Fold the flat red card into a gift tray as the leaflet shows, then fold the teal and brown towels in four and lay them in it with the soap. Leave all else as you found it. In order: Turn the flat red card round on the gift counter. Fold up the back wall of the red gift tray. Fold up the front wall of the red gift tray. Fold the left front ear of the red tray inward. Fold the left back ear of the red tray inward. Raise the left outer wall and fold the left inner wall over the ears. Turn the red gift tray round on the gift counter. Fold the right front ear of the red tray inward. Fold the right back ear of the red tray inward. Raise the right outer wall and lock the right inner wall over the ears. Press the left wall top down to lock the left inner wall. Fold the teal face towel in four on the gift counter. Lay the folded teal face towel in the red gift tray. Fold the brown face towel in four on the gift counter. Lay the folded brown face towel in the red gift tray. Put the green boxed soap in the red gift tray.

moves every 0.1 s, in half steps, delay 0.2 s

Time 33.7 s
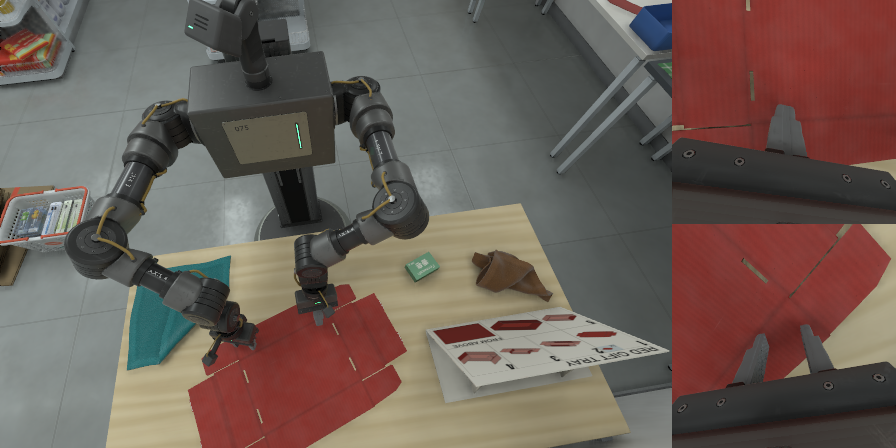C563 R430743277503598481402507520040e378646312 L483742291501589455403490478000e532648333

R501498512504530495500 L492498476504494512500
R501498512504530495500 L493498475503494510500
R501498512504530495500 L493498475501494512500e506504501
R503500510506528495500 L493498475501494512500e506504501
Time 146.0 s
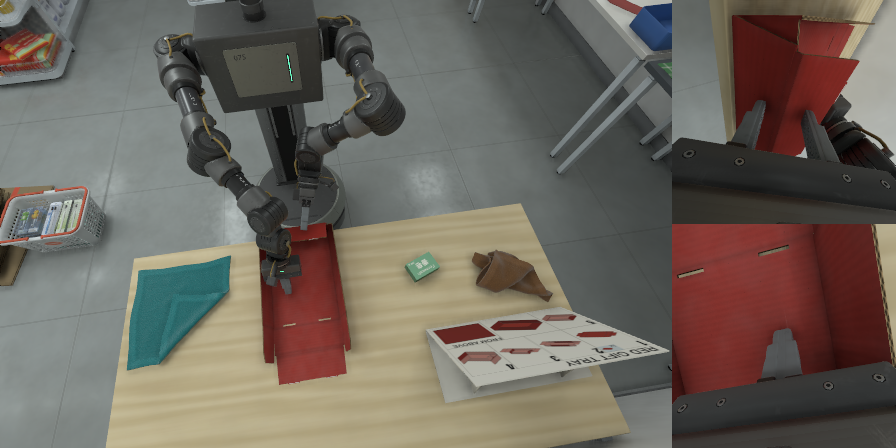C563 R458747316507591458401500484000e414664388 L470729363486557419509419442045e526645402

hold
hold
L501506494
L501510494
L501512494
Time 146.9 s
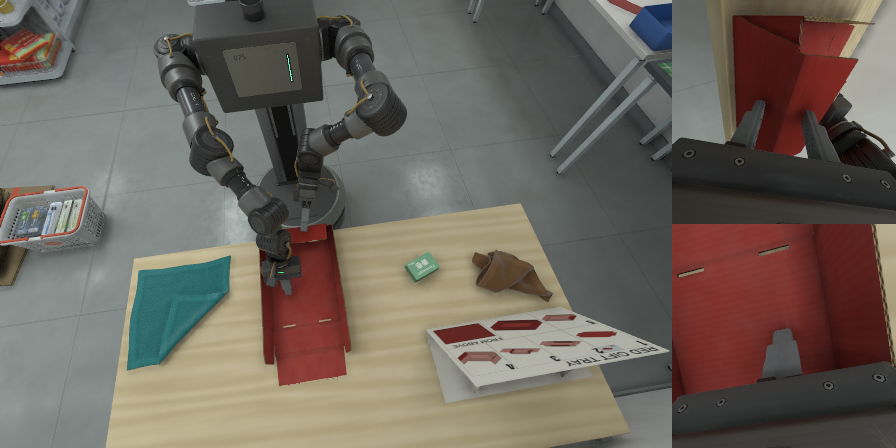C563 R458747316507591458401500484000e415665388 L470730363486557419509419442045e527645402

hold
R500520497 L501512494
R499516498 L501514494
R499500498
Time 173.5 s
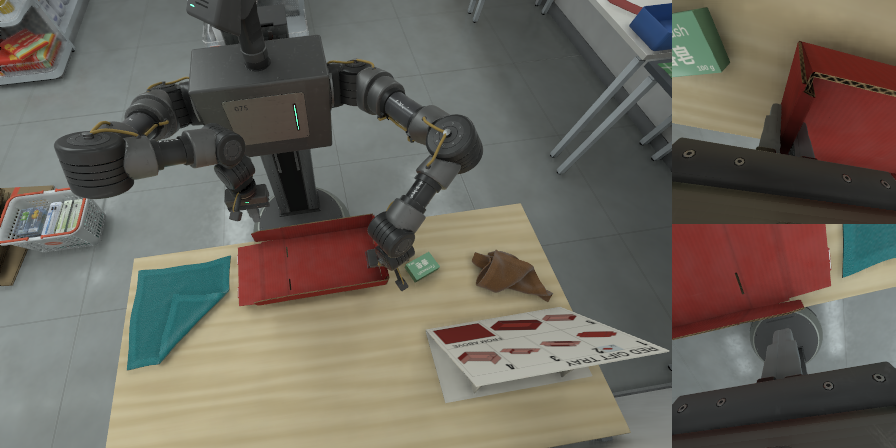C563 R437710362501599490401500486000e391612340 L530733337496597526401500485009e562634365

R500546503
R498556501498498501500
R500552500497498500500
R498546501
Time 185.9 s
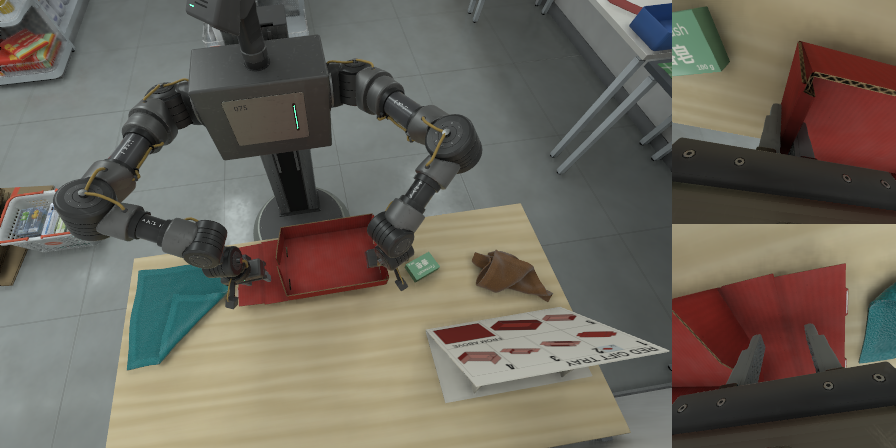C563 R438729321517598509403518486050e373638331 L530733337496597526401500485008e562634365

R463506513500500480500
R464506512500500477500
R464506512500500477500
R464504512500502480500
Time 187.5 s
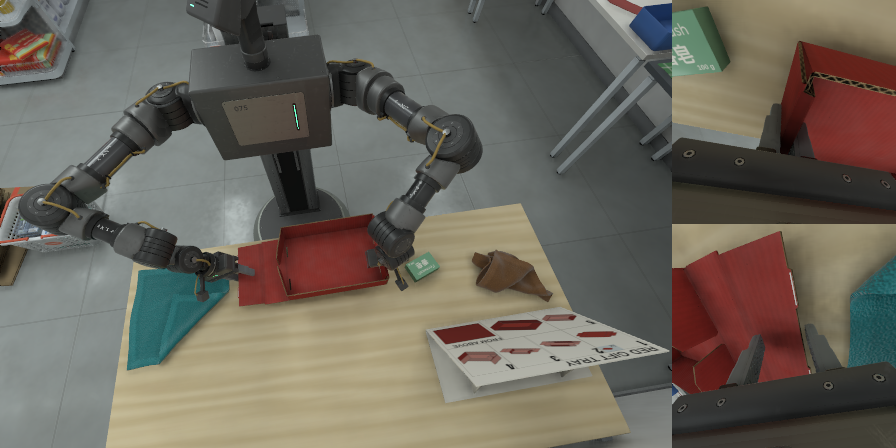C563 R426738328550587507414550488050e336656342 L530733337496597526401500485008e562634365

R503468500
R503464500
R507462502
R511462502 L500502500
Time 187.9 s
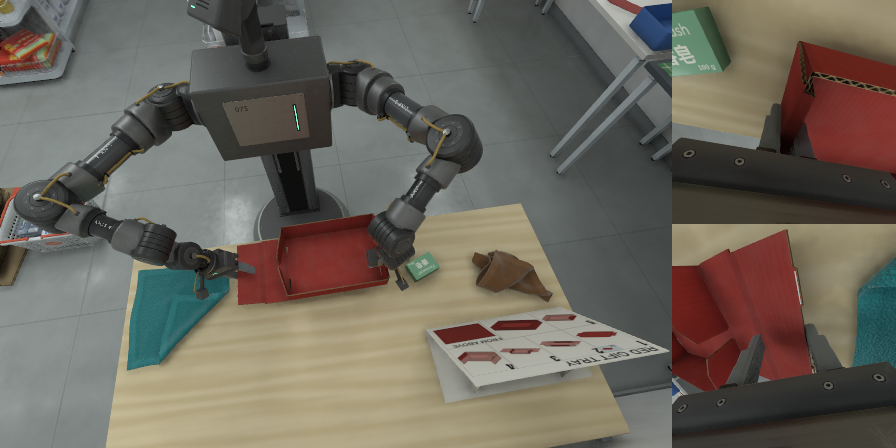C563 R427733328549587507414550488050e337652341 L530733337496597526401500485008e562634365

R514462502 L500506500
R517466502 L498508501
R518472504 L498512501
R521476504 L500514500
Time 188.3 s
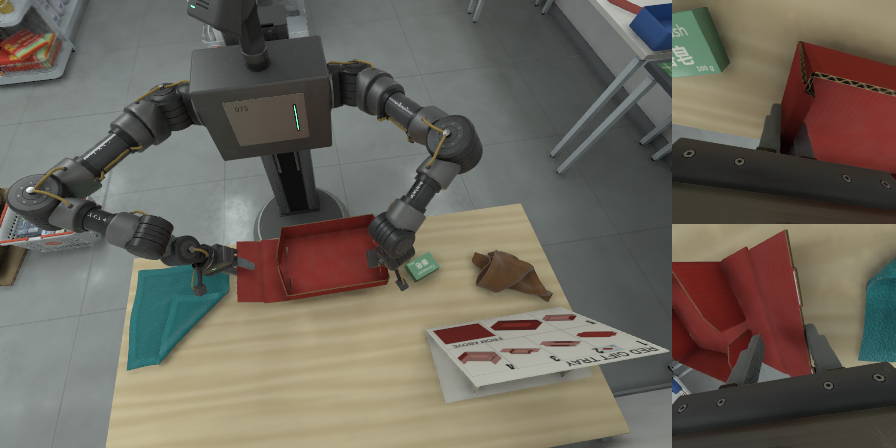C563 R429725328549587507414550488050e337648341 L530734337496597526401500485008e562635365

R524480505 L500518500
R526484505 L500520500
R526486505 L497522500e504526495
R528486504 L497520500e504528495
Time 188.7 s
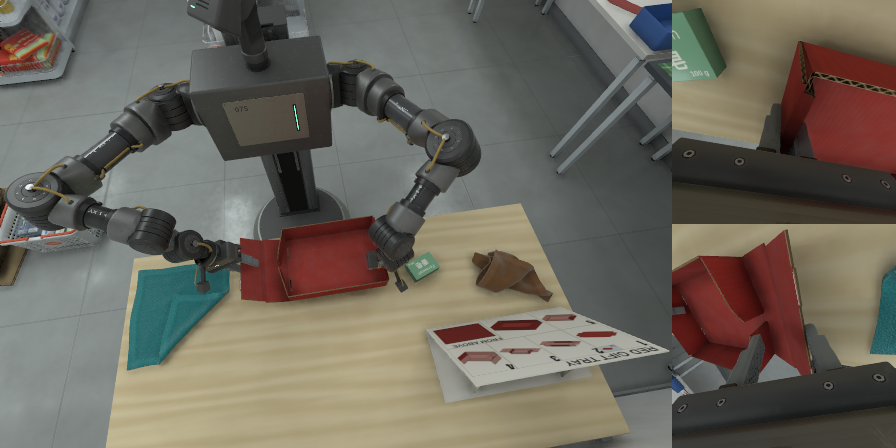C563 R433721329549587507414550488050e340645340 L530737337496597526401500485008e562637364

R531488504 L500518500e502522496
R529490505 L501516502
R526490505 L500512500
R524490505 L499508498
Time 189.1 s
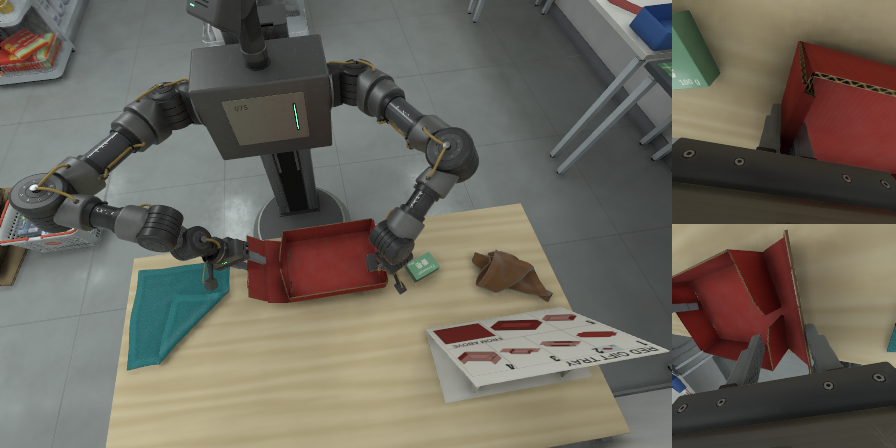C563 R440718330549587507414550487050e347642337 L530742337496597526401500485008e563643363

R521490504
R517492502 L498502501
R511494502
hold
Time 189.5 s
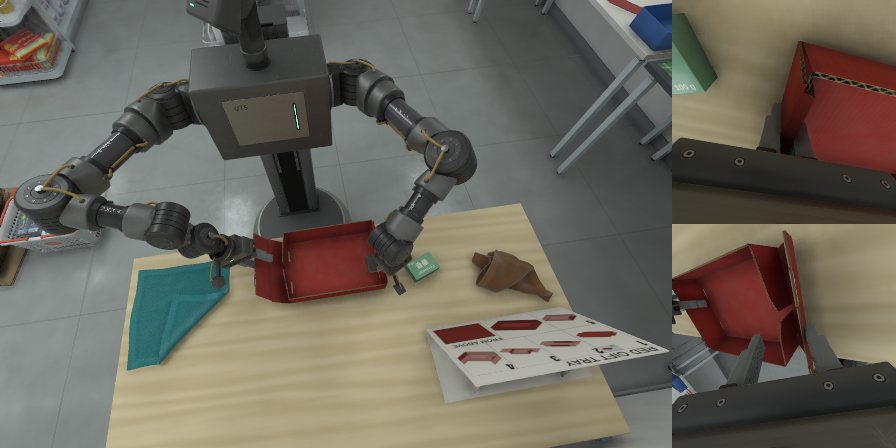C563 R444716331549587507414550488050e350642336 L530743337496597526401500485008e562643363

hold
hold
R497510500500500503490
R497518500500500503479
R498524501
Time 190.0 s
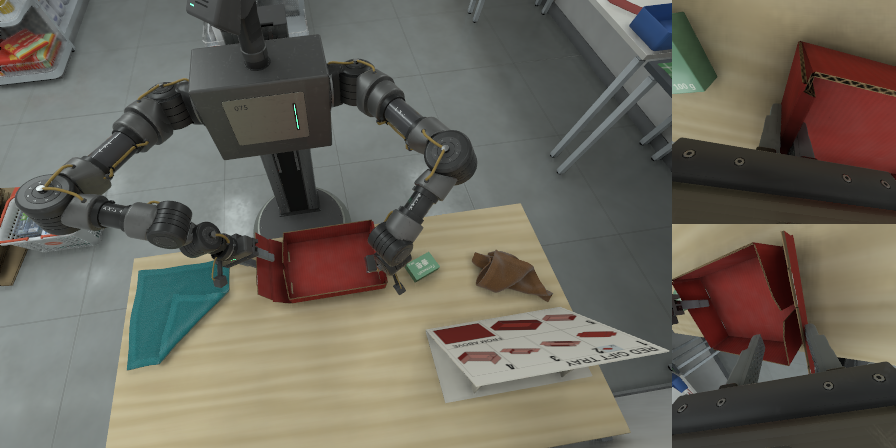C563 R445716331549587507414550488050e351641336 L530743337496597525401500485008e562643363

R500526500500500500469
R500528500
R501526502500500500489
R501524502
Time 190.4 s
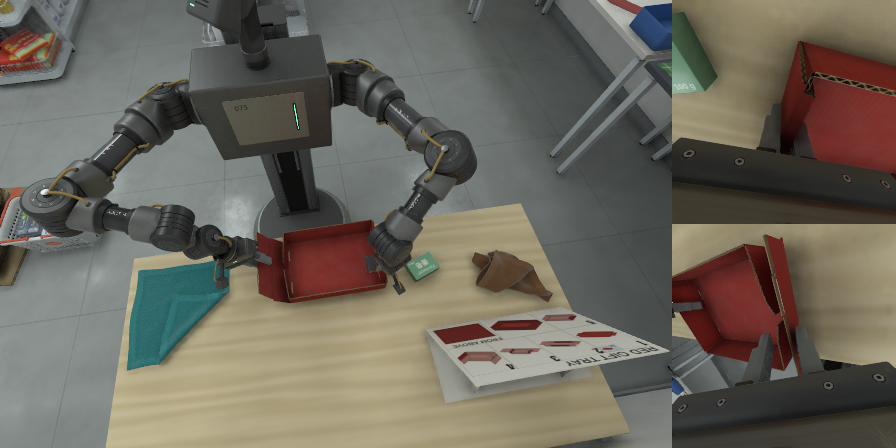C563 R444720331548587507413548487021e352644335 L530743337496597525401500485008e562643363

R501522502500500500497e503510498
R502518499e506506498
R503514500
R503510500
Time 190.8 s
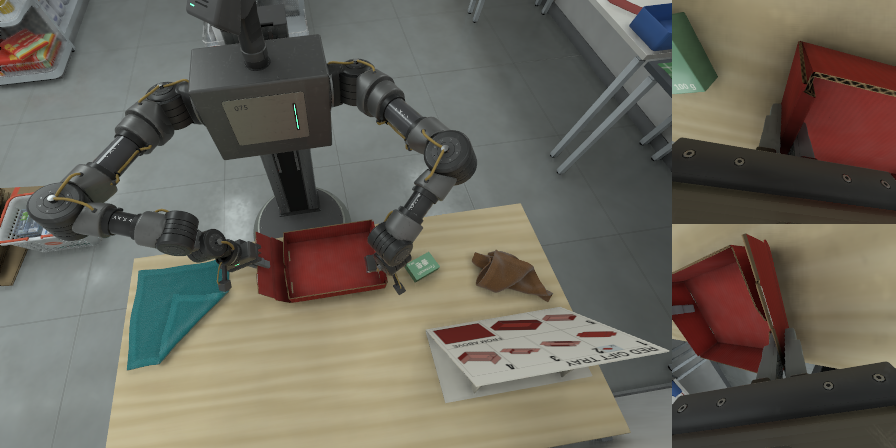C563 R444725331548588507413548487004e352647335 L530743337496597526401500485008e562643363

R501504502500500500500
R500502500498500507500
R497502500497500515500
R494504499497500520500
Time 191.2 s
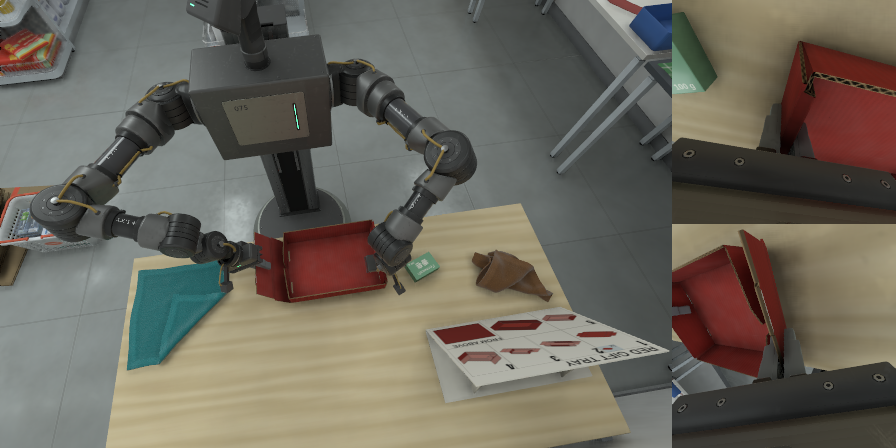C563 R444727331547588507413548487004e353648334 L530743337496597526401500485008e562643363

R493506498497500522500
R492510499495500526500
R492510499493500528500
R492512499496500528500
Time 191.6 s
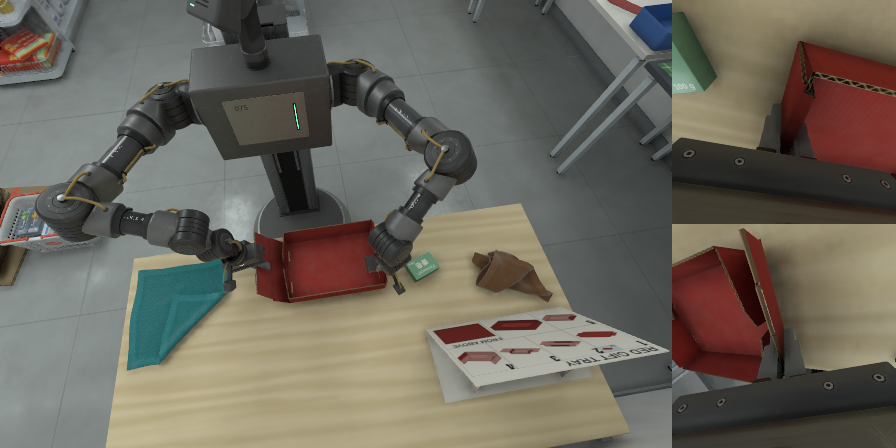C563 R443729330533594505407534486004e364642332 L530743337496597525401500485008e562643363

R493514500496500528500
R494514499495500529500
R496516501496500531500
R497514500495500529500
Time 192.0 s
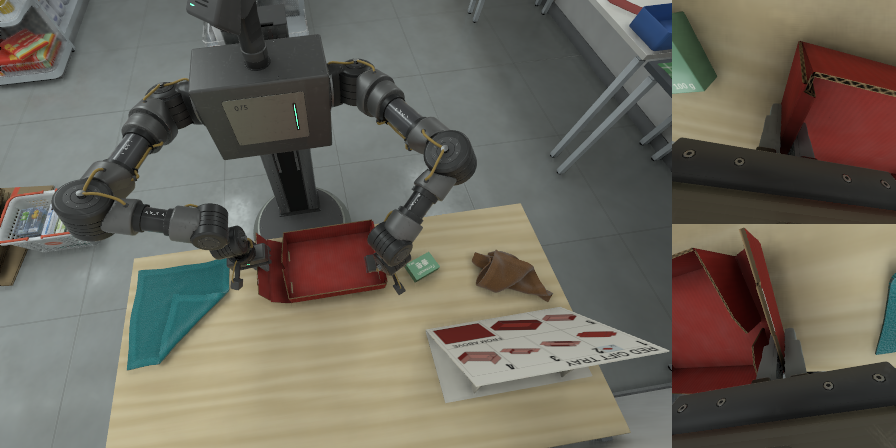C563 R442730330517599502403517485005e373639331 L530743337496597525401500485008e562643363

R497516500495500529500
R498514501495500529500e586488510
R498514501496500531500e593482517
R501512502496500531500e594484521
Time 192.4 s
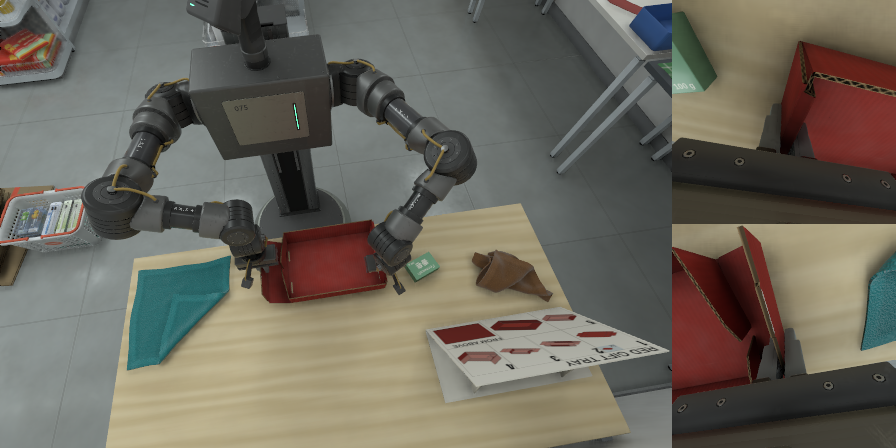C563 R441734330493600499401493485004e394636331 L530743337496597525401500485008e562643363

R501510502496500528500e588494523
R501510502495500526500
R500512500495500524500
R500512500496500521500
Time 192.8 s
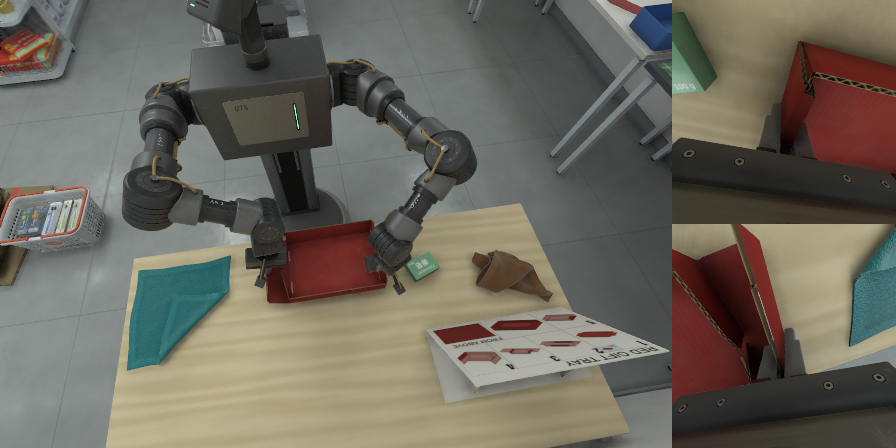C563 R441735330475597497404475486004e408634335 L530743337496597525401500485008e562643363

R500508500498500514500e542506516
hold
hold
R500500500500500500500
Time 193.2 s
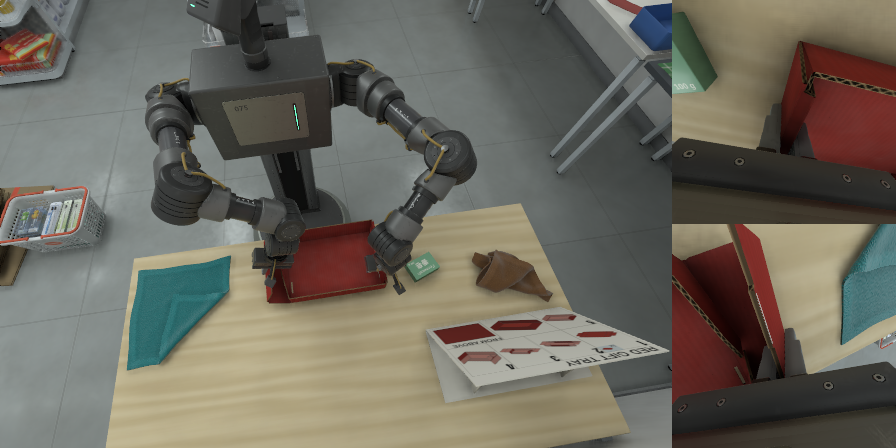C563 R441737330461592494409460487005e420636338 L530743337496597525401500485008e562644363

hold
L500500500
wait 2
R503502500499500506500
R506502501498500514500
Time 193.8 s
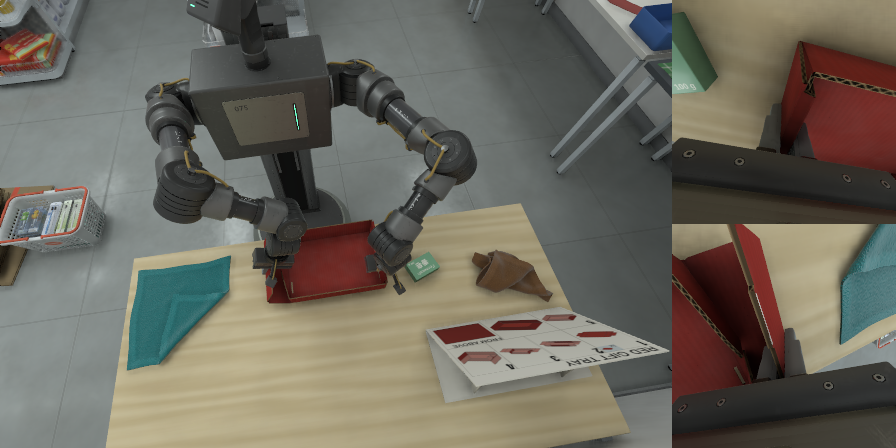C563 R441737330460592494409460487004e421635339 L530743337496597525401500485008e562644363

R508502501497500520500
R508504501496500518505e557512529
R506504501500500500500
R503502500504500479508
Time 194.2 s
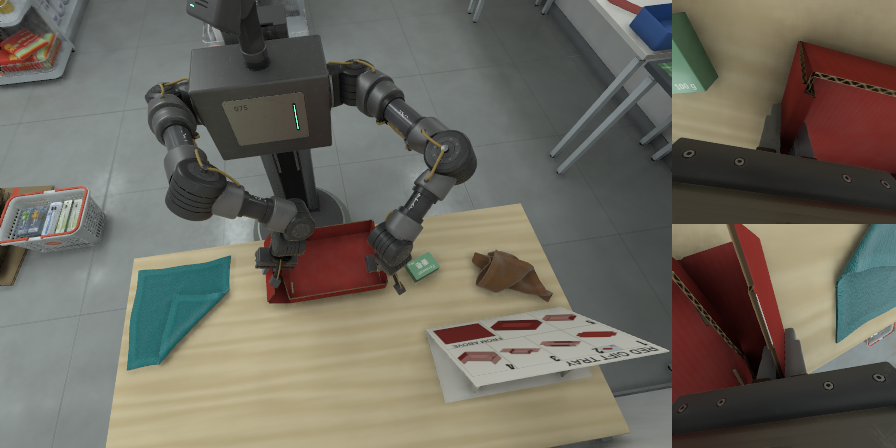C563 R441737330453588493413452487005e427637341 L531743337496597525401500485008e562644363

R500498500506500468500
R502494499505500466506
R506488501505500466500
R506484501506500468505
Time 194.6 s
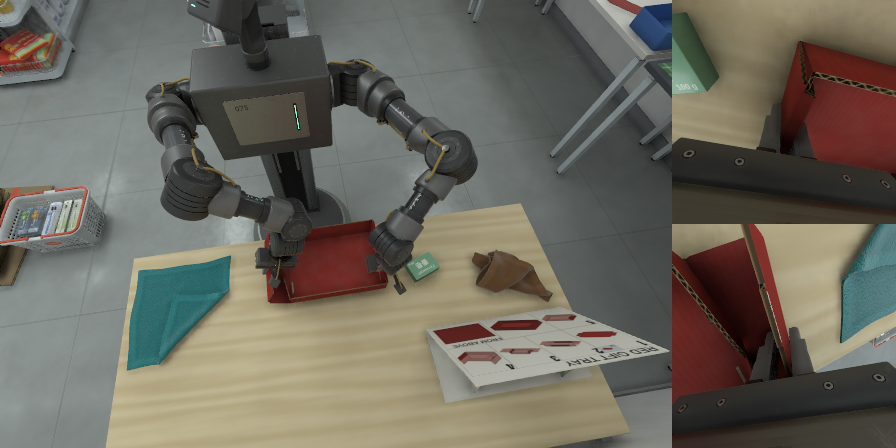C563 R442737330461592495409461487015e422635339 L531743337496597525401500485008e562644363

R503480500506500465500
R500478500505500464506e399484484
R497474500506500465500e399486489
R496470501506500465506e400492494
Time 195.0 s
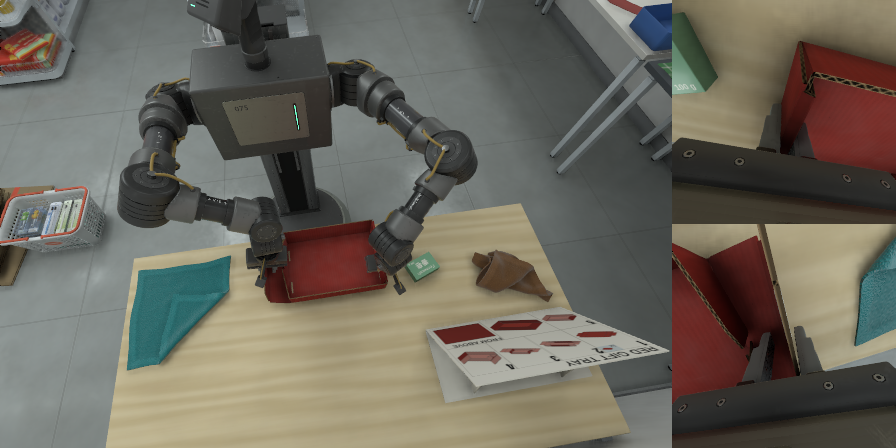C563 R443734330485599498402485485026e402631334 L531743337496597525401499485008e563644363

R494466499505500466500
R490466497506500468506
R485466497506500468500
R480468497506500468506
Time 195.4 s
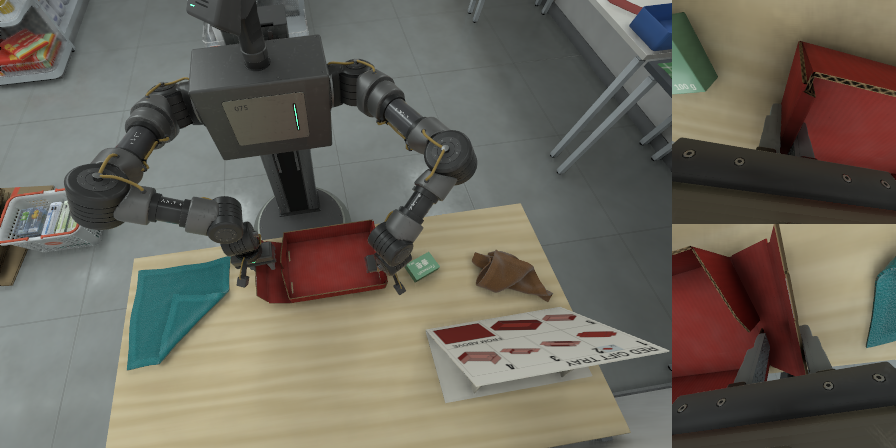C563 R442728330510599501402511485038e381629333 L530743337496597526401500485008e562643363

R476470498506500468500
R472476496506500468500
R466486495505500471500
R461498495505500476500
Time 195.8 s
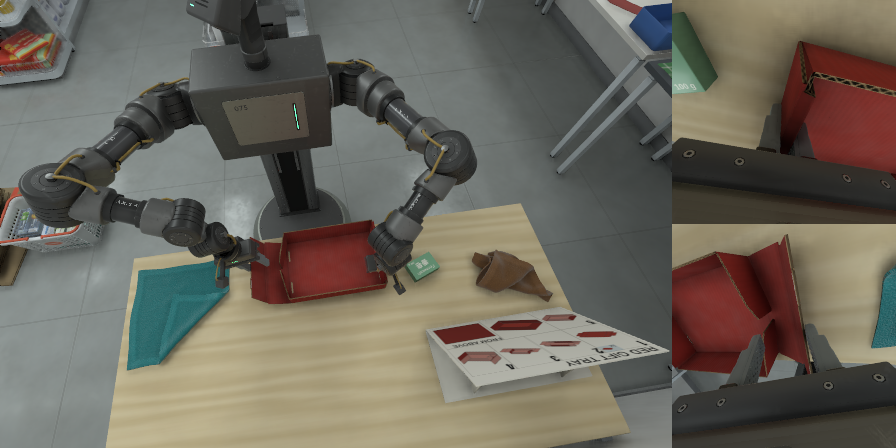C563 R438721330534594505407534486050e358632336 L530743337496597526401500485008e562643363

R458504492504500479500
R458506492504500482500
R462508493504500482500
R469514496503500480500
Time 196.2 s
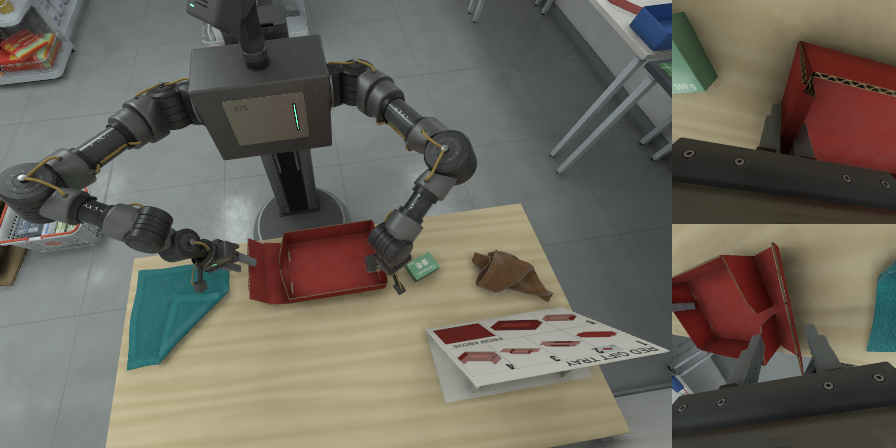C563 R430719328551586507415551487050e339639342 L530743337496597526401500485008e562643363

R480524497503500480500
R492532499504500482500e471538515
R500540500504500482500e482542509
R507546502503500480500e486546505
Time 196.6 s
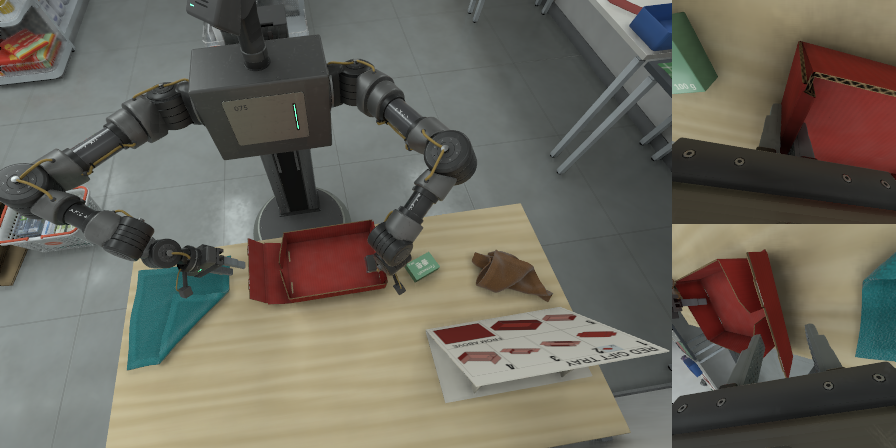C563 R424722327562578509423563488050e327647348 L530743337496597526401500485008e562643363

R510548503503500480500e491552502
R507544502502500483500
R503526500502502489500
R502510499
